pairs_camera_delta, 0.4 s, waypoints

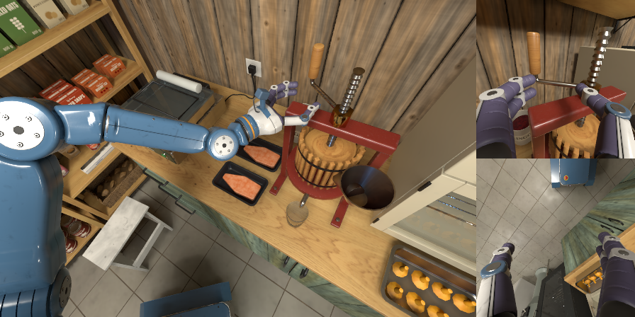R 146 544 202, 13 54 83, -21 -81 55, 126, tips 0 -75 146, 12 74 147, -12 74 147. L 157 -148 521, 85 -49 21, 52 68 -52, 61, tips 0 40 146, 12 -39 146, -12 -38 147. Camera 821, -13 -54 -84

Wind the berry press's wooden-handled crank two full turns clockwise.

R: position x=+2 y=+0 z=+1 rotation rx=+0.1 ry=-0.1 rz=+0.0 | L: position x=+61 y=+43 z=-24 rotation rx=-0.2 ry=+0.9 rz=+6.1 grip=+1 thumb thumb_x=+0 thumb_y=+0 thumb_z=+0 index index_x=+0 index_y=-1 index_z=+0 middle middle_x=+0 middle_y=+0 middle_z=+0
